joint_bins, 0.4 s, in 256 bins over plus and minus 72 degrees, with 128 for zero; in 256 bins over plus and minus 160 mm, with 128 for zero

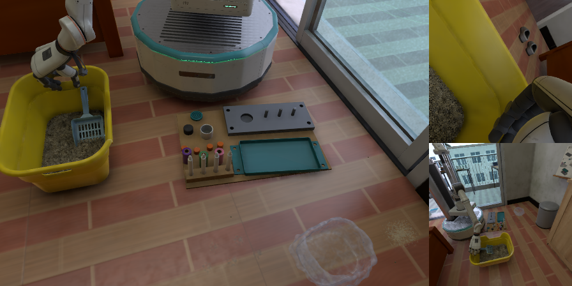R joints 42 56 101 90 -38 -59, 421 -492 166, -35 -14 -93, 38 -93 0, 40, tips 27 17 177, 30 77 178, 6 79 178, -15 57 154, -34 65 145. Torso joints 24. Base. Camera 1213 119 895, -62 -2 -78, -9 100 4

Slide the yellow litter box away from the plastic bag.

128 128 128 128 128 128 75 128 128 128 128 128 128 128 128 128 127 129 128 131 124 127 128 128 128 128
